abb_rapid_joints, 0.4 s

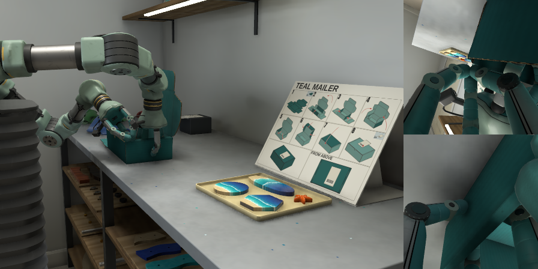R joints 95 26 -110 86 -102 77 125, 552 -112 31, 1 13 -99, 1 99 13, 6, tips 0 -12 142, 6 8 139, -7 8 139. L joints 40 9 -44 115 -158 89 111, 475 -123 95, 30 -78 -56, 45 63 -63, 0, tips 0 7 148, 7 -4 148, -8 -4 148. Torso joints 362. Base. Camera 83 -1383 330, 45 88 -18, 89 -46 0
T_ROB_R: MoveAbsJ [95.4,26.4,-110.3,86.3,-101.8,77.5,125.2], vmax, fine, tool0;
T_ROB_R: g_MoveTo 5.6;
T_ROB_R: Set_thumb [0.0,-12.2,141.5];
T_ROB_R: Set_index [6.4,7.7,138.9];
T_ROB_R: Set_middle [-6.8,7.6,139.0];
T_ROB_L: MoveAbsJ [40.2,9.5,-43.8,114.5,-158.4,89.2,111.2], vmax, fine, tool0;
T_ROB_L: g_MoveTo 0.0;
T_ROB_L: Set_thumb [0.0,6.6,147.9];
T_ROB_L: Set_index [6.9,-4.5,148.4];
T_ROB_L: Set_middle [-7.8,-4.4,147.9];
Set_torso [361.6];
Set_base [0.0,0.0,0.0];

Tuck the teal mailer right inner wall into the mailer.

T_ROB_R: MoveAbsJ [94.9,26.4,-110.3,85.7,-101.6,77.2,124.8], vmax, fine, tool0;
T_ROB_R: g_MoveTo 0.0;
T_ROB_R: Set_thumb [0.0,2.3,133.3];
T_ROB_R: Set_index [-3.8,-5.6,129.3];
T_ROB_R: Set_middle [4.1,-5.5,129.2];
T_ROB_L: MoveAbsJ [37.2,9.6,-44.0,112.7,-158.3,85.9,109.3], vmax, fine, tool0;
T_ROB_L: Set_thumb [0.0,-6.0,141.2];
T_ROB_L: Set_index [-9.0,4.8,137.9];
T_ROB_L: Set_middle [6.3,3.8,138.5];
